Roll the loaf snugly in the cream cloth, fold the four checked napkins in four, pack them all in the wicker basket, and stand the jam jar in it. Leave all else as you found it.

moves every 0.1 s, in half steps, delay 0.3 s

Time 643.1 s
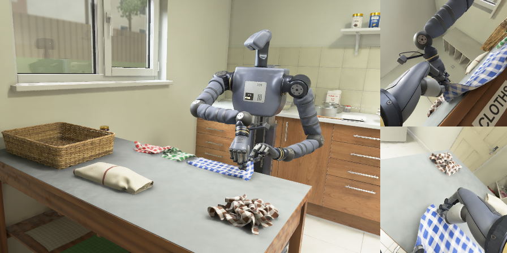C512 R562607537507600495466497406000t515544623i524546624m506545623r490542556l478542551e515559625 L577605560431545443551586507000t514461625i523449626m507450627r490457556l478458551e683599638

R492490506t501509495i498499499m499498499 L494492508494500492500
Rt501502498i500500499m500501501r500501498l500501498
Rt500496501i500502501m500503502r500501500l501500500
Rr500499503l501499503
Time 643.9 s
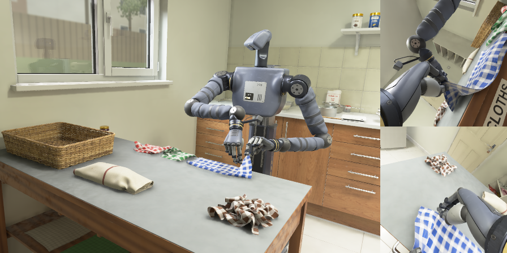C512 R558601541512599492465497406000t516543623i525551626m505548624r490543555l478543550e508559629 L573600564439549438564577498000t514461625i523449626m507450627r490457556l478458551e689596629

R508498498502480502500t499478502i501522501m501519501l500499503
R508498498504474504500t500480501i501522501m501522500
R510496498504470504500i500516498r500500502l500500502
R512494496504468502500i499508498r500500502l500500502
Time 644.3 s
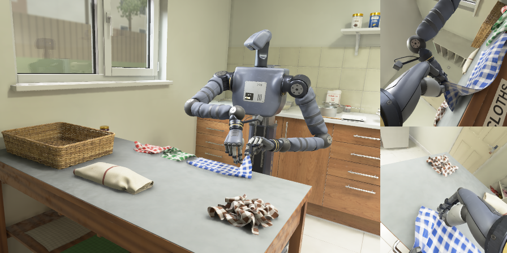C512 R559601541512599493469498405001t515537623i524552626m504554626r490541560l479540554e508558629 L573600564439549438564577498000t514461625i523449626m507450627r490457556l478458551e689596629

R512496496504468502500t500499500r500500502
R512496496504468502500i499500499m501500499r500500502l500500502
R512496496504468504500r500500502
R510496496504468504500i499500500
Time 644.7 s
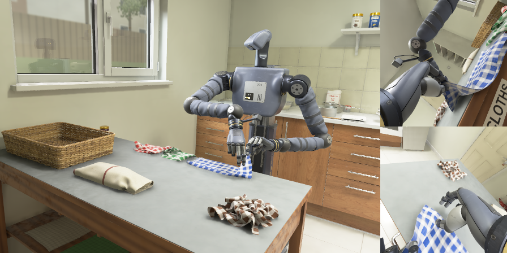C512 R561601540511599498487499401041t515518624i525574627m505575626r490541563l478540557e507555628 L573600564439549438564577498000t514461625i523449626m507450627r490457556l478458551e689596629

R512496496504468502500r500499501l501499501
R512496498506468502500
R512498498504468504500
R510500498502468504500e510486488
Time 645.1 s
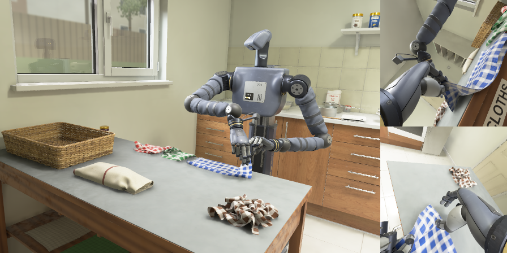C512 R563600539507600504514503401042t515518624i524575625m506576625r490541565l478540559e508552626 L573600564439549438564577498000t514461625i523449626m507450627r490457556l478458551e689596629

R512504500502470504500
R510506502502470506500
R512508504502468506500
R512508504502468504500
